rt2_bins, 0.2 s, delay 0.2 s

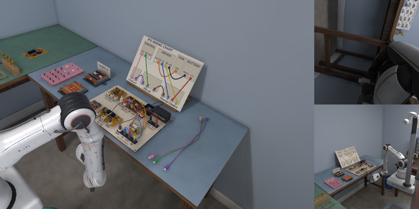R 561 82 673, 83 32 -45, -32 94 8, 0, tips 25 51 153, 26 79 156, 9 64 89, -14 60 80, -31 60 72. Base. Camera 114 -591 1719, 62 42 -66, 63 -77 11

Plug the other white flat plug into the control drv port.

0 118 128 160 127 131 135 255 128 128 128 128 128 128 128 128 128 128 128 128 128 128 128 128 128 128
